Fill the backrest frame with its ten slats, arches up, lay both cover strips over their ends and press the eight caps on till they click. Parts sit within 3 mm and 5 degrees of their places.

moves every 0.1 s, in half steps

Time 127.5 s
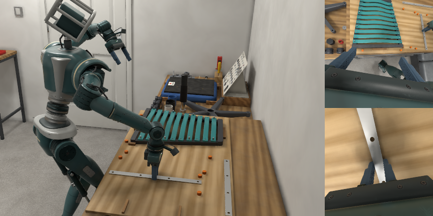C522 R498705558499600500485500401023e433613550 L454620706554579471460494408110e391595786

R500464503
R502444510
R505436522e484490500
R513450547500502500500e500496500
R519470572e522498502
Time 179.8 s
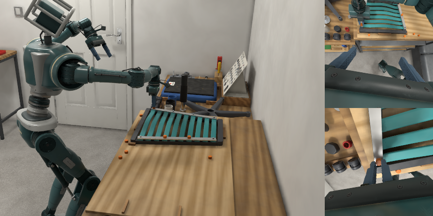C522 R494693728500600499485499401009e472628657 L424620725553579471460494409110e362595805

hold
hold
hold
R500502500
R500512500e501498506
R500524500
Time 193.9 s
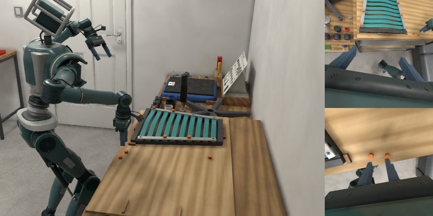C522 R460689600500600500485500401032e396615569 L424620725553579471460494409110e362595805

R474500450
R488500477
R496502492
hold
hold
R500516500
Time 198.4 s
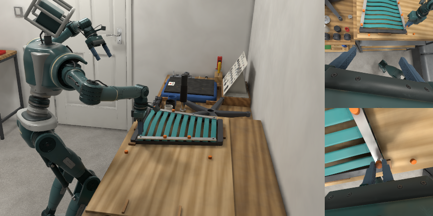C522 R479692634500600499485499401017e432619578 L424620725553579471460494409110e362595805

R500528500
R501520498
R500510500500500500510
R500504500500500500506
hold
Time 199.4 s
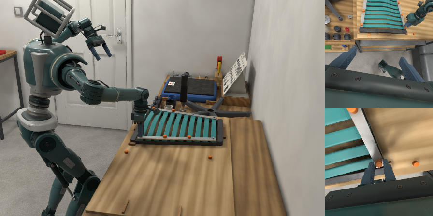C522 R479695634500600499485499401023e433619578 L424620725553579471460494409110e362595805

R497492500
hold
hold
R500500500500500500477
hold
hold
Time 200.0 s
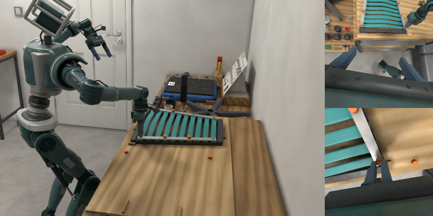C522 R479693634500600499485499401008e432619578 L424620725553579471460494409110e362595805

hold
hold
hold
R500506500
R500518500
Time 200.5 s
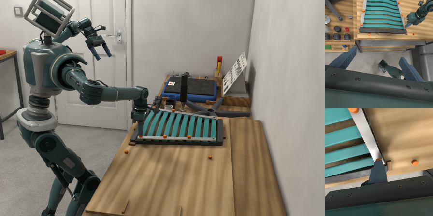C522 R479694634500600499485499401000e432619578 L424620725553579471460494409110e362595805

R500530500
R498540499
R498546499
hold
hold
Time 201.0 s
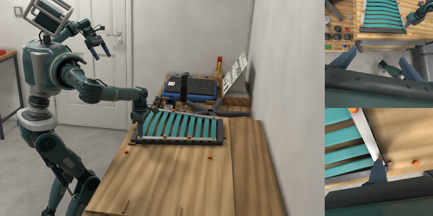C522 R479695634501600499484499401000e433619578 L423620725554579471460494409110e362595805

hold
hold
R498528499
R498510496
R493486486
R483464473500500500532e461498478
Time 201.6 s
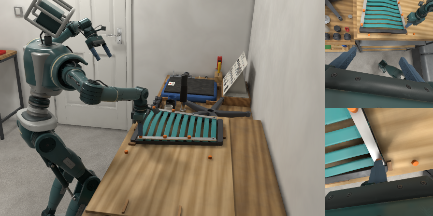C522 R478694633499600499485499401000e431619578 L424620725553579471460494409110e361595805

R468462448e433500468
R454482426
R447498413
R446504412
R457502429
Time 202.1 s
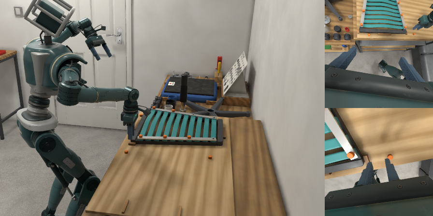C522 R467689615500600499485499401032e409617570 L424620725553579471460494409110e362595805

R471502453e448496494
R487502479
hold
hold
hold
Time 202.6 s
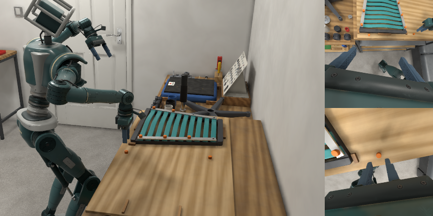C522 R463689608500600499485499401032e401616569 L424620725553579471460494409110e362595805

R501516498
R501534498502500501500
R500556500
R500566500e522510502
R498558499
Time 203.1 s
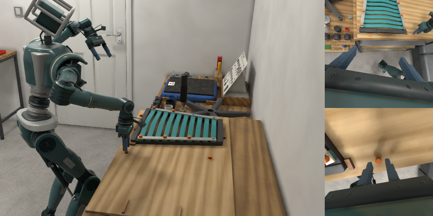C522 R463701608499600500485500401032e405617570 L424620725553579471460494409110e361595805

R500540500
R500520500
hold
hold
R500500500500500500468
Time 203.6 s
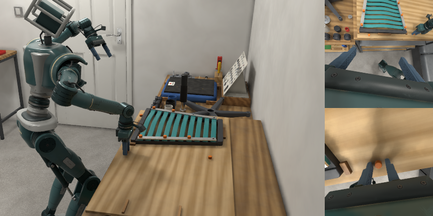C522 R463705608499600500485500401032e407618570 L424620725553579471460494409110e362595805

hold
R500500500
hold
hold
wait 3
R500488500
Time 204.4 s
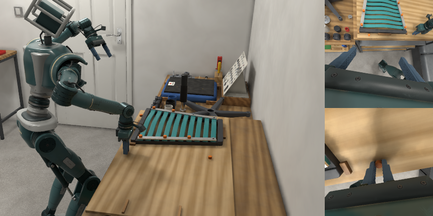C522 R463705608499600500485500401017e407618570 L424620725553579471460494409110e362595805

R500472500
R500452500
R500440500
R500446500e483502499
R500462500
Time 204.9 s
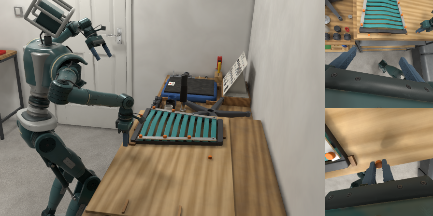C522 R463693608500600500485500401017e403616569 L424620725553579471460494409110e362595805

R500482500
hold
R500500500
hold
R500500500 B500499501
B503496508
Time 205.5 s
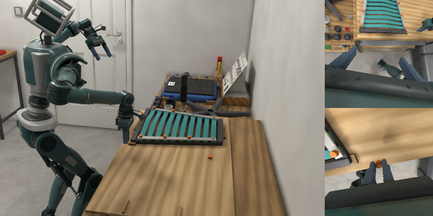C522 R464691608499600500485500401017e402617569 L424620725554579471460494409110e362595805

B509489521
B516482537
B521475549
B525471558
B527468563
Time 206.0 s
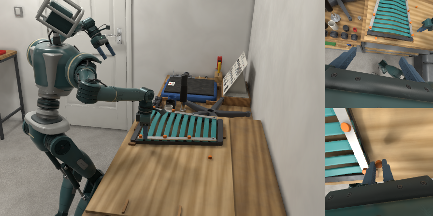C522 R489691624499600500501500400017e430617574 L431620733558579480475494403110e358595803

B527469563
B525471559
B522475551
B516481538
B510488523
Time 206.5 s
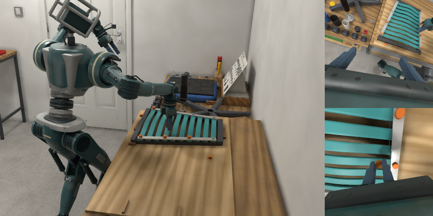C522 R515691647499600500519500402017e469617589 L439620744560579491493494400110e353595798

hold
hold
hold
hold
hold
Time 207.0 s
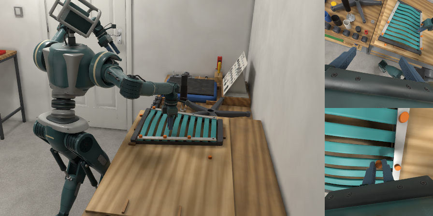C522 R516691648500600500520500402017e471617590 L439620744560579491494494400110e353595798

hold
hold
R517500496500504500500
R536498491500506500500
R565496484500512500500
R591494477500518500500e540512520
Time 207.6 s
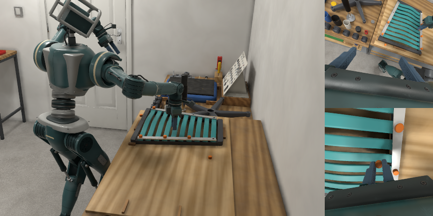C522 R523691646499600500515500401017e475617591 L439620744560579491494494400110e353595798

R607494474500520500500
R611496472498520499500
R611496472498520499500
R611494472500520497500e555510543
R608494472500520497500e556512548
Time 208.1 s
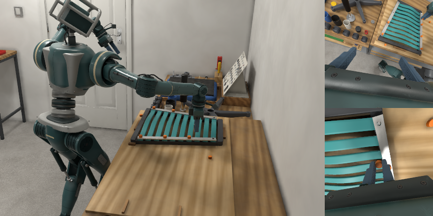C522 R552689639499600500497500400017e489619601 L439620744560579491494494400110e353595798

R601494474498520499500
R579494479498516499500
R551498488498510499500
R526500493
R510500498
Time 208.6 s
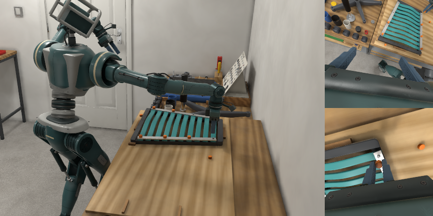C522 R569688634499600499485499401017e499620611 L439620744560579491494494400110e353595798

hold
hold
R503506500501502498500
R507514498
R507522498
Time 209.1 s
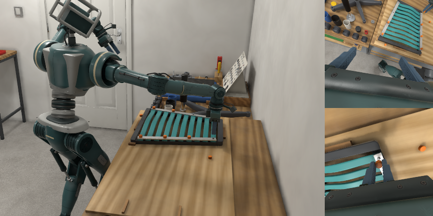C522 R570690634500600500484500401017e499620612 L439620744560579491494494400110e353595798

R504526498
R503528500
R500528500
R500520500
R501512498500500500510
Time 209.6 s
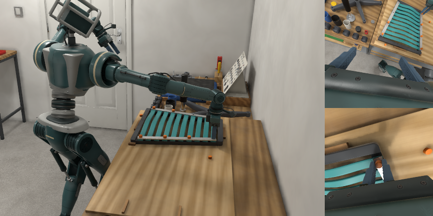C522 R570696634500600500484500401017e501620613 L439620744560579491494494400110e353595798

R501508498500500500506
hold
hold
R500498500
R500488500
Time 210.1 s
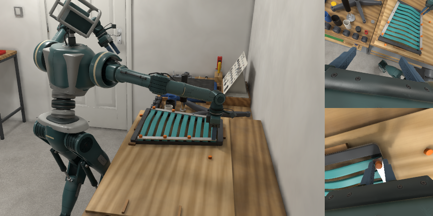C522 R570697634500600500484500401023e501620614 L439620744560579491494494400110e353595798

R500478500
R500480500
R499490502
hold
hold
hold
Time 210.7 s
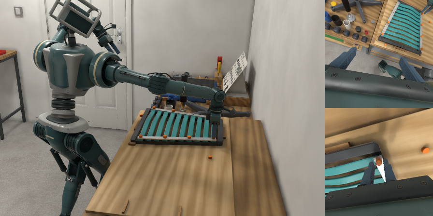C522 R570693634500600500484500401023e500620613 L439620744560579491494494400110e353595798

R500500500500500500477
hold
hold
hold
hold
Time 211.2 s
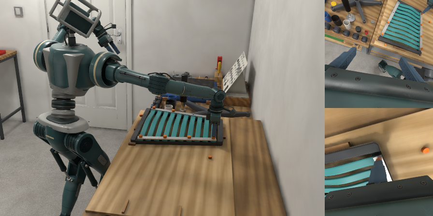C522 R570693634500600500484500401000e500620613 L439620744560579491494494400110e353595798

hold
R500508500
R500520500
R500528500
R500536500
R500542500
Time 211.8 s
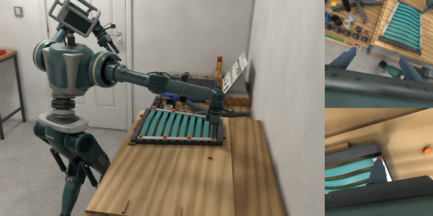C522 R570695634501600500484500401000e501620613 L438620744561579491493494400110e353595798

R500544500
hold
hold
R500526500
R499508502
R490484510
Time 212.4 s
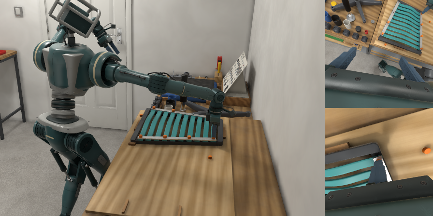C522 R570695634500600500484500401000e501620613 L439620744560579491494494400110e353595798

R478462521500500500532
R456460539500500500500e477498468
R437478555e473500467
R424494567e476498470
R416498574e479496475
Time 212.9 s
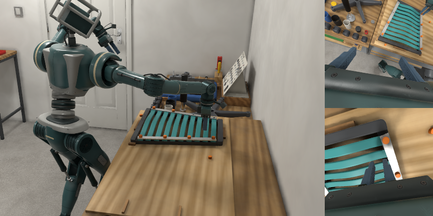C522 R558688645500600499484499401025e495620606 L439620744560579491494494400110e353595798

R412500576e483500483
R412502576
R414502577
R414502577
R414502577
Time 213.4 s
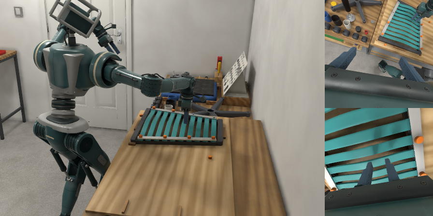C522 R535688665500600499484499401032e493619604 L439620744560579491494494400110e353595798

R414502577
R412504576
R412502576
R412502576
R414502577
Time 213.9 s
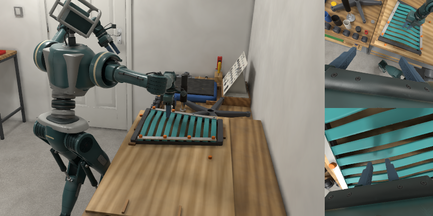C522 R512689684500600499484499401032e500619612 L439620744560579491494494400110e353595798

R414502577
R414502577
R414502577e547508591 Le499500502
R412502576e546504605
R416500574
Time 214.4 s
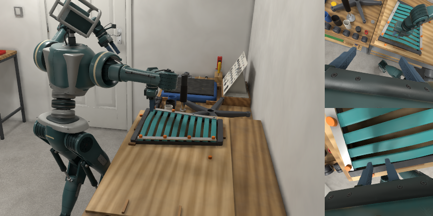C522 R489689704501600499484500401032e512622634 L439620744560579491494494400110e353595798

R420502569
R438500553
R458500535
R480500518
hold
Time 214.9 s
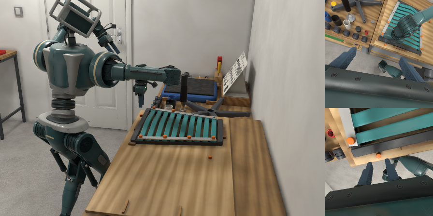C522 R475689716501600499484500401032e516624654 L439620744560579491494494400110e353595798

hold
hold
R500516500
R500534500500498500500
R500556500
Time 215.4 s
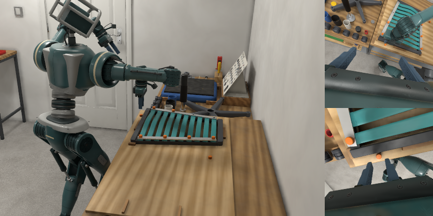C522 R475693716500600500485500401032e516625655 L439620744560579491494494400110e353595798

R500566500
R500558500
R500540500
R500520500
hold
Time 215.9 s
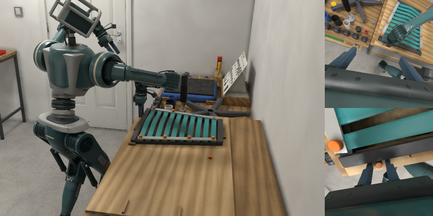C522 R475705716500600499485499401032e516630656 L439620744560579491494494400110e353595798

hold
R500500500500500500468
Re502494501
hold
hold
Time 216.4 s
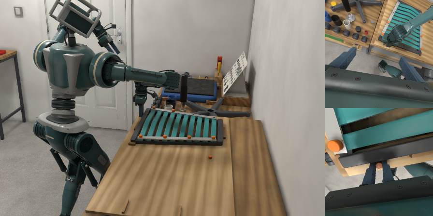C522 R475705716500600500485500401017e516629656 L439620744560579491494494400110e353595798

hold
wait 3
R500482500
R502462501
R507444501
R520438498
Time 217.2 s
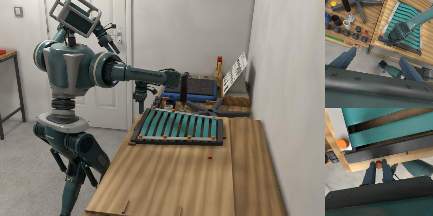C522 R476698716500600500485500401017e516627655 L439620744560579491494494400110e353595798

R546448494
R574468491
R599486490
R610494489
R614496487
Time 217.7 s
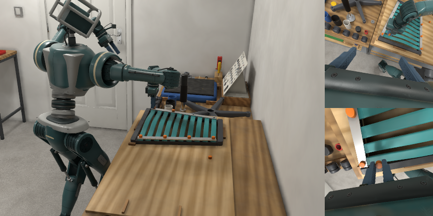C522 R496690714500600499485499401017e515623643 L439620744560579491494494400110e353595798

R617496487e493490471
R617496487e495490481
R617496487e498492490
R615496489
R614496487
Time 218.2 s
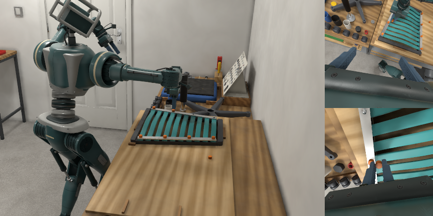C522 R526689711499600499485499401017e513621638 L439620744560579491494494400110e353595798

R612496486
R605496488
R582498492
R555500496
R527500499
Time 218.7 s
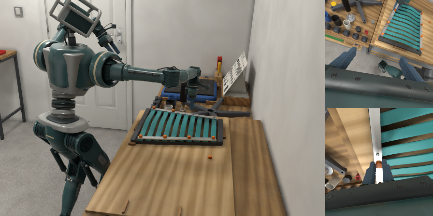C522 R549688709499600499485499401017e515622643 L439620744560579491494494400110e353595798

R508498499
hold
hold
R503508500
R506514499
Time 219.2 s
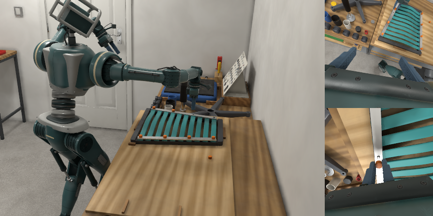C522 R551689709500600499485499401017e515622643 L439620744560579491494494400110e353595798

R506524499
R503528500
R500530500
R500528500
R500520500
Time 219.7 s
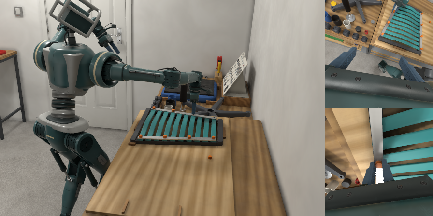C522 R552696709500600499485499401017e515624645 L439620744560579491494494400110e353595798

R500512500500502500510
R500504500500502500506
hold
hold
hold
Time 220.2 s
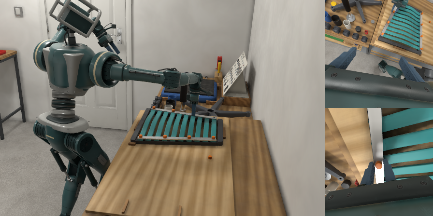C522 R552697708500600499484499401023e515624645 L439620744560579491494494400110e353595798

hold
R500496500
R500486500
R500476500
R499480502
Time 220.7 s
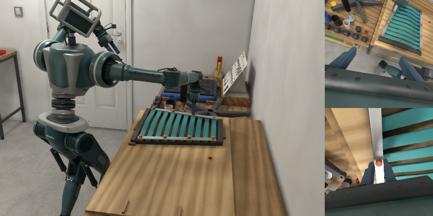C522 R552694709500600499484499401023e515623645 L439620744560579491494494400110e353595798

R497492500
hold
hold
R500500500500500500477
hold
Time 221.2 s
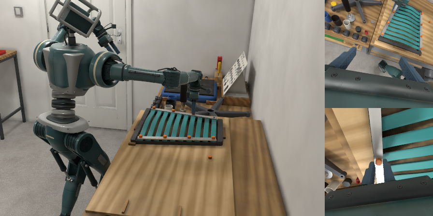C522 R551694709500600499484499401016e515623644 L439620744560579491494494400110e353595798

hold
hold
hold
hold
R500502500
R500512500
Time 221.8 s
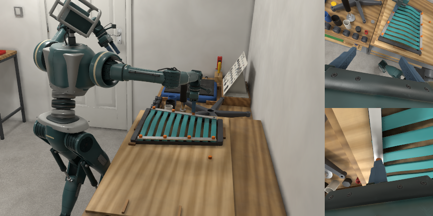C522 R551694709500600499484499401000e515623644 L439620744560579491494494400110e353595798

R500524500
R500532500
R500542500
R501544498
hold
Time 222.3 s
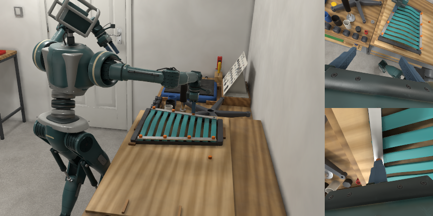C522 R551695709501600500484500401000e515624645 L438620744561579491493494400110e353595798

hold
hold
R500528500
R500512497
R502486488
R502464473500500500532
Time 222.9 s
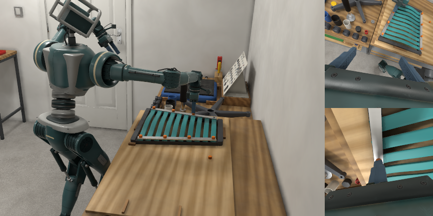C522 R551694708500600499484499401000e515624644 L439620744560579491494494400110e353595798

R505460447
R508476421
R510492402
R512500394
R510502390
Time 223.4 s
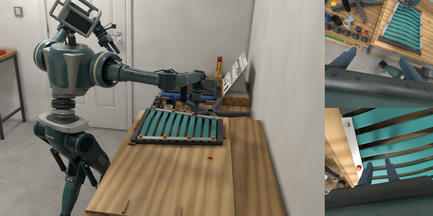C522 R554688687500600499484499401032e509621627 L439620744560579491494494400110e353595798

R512502388
R510502390
R510502390e463498441
R512502388e462502448 Le503504500
R512502388e463502454
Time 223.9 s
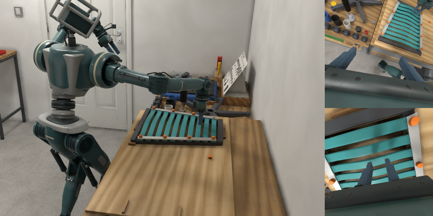C522 R557689658500600499484499401032e499620611 L439620744560579491494494400110e353596798

R512502391e466496459
R510504390499498502500e467498465
R512502388e470498470
R512502388e473500476
R512502388e478500479
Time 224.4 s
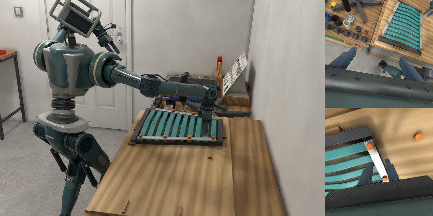C522 R559689632499600500485499401032e491619603 L439620744560579491494494400110e353596798

R510502390
R511502392
R510502400
R508500424
R505500450
